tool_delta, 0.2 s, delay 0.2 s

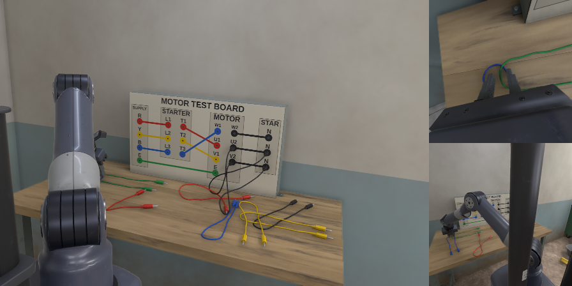R -438 479 1301, 12 87 49, 97 0 -24, 28. Base. Camera 503, 1 25 97, 100 -5 0

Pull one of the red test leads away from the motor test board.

R527500452 B500500500
